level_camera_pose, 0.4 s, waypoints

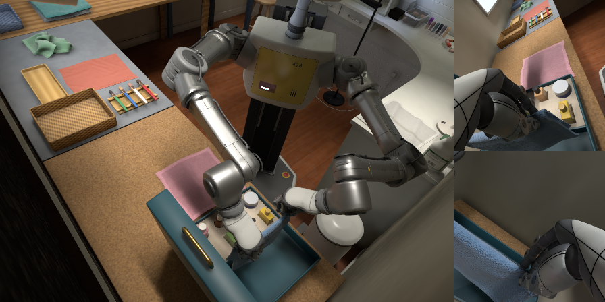R 136 811 350, 0 100 0, 64 0 -77, 3, tips 17 44 134, 25 67 134, 7 60 136, -11 47 60. L 277 810 465, 0 100 0, 87 0 -50, 1, tips 19 -51 133, 26 -68 136, 7 -68 134, -11 -46 60. Base. Camera 1016, 8 76 65, 99 -11 0
R534703337500600500564500423003t500500500i500500500m500500500r500500500 L569702366500600500587500450001t500500500i500500500m500500500r500500500 B500500500

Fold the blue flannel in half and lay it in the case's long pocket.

R534703337499600500564501423000t501511496i500499500m499493497 L569703366500600500587500450000t500492497i499505498m500502499
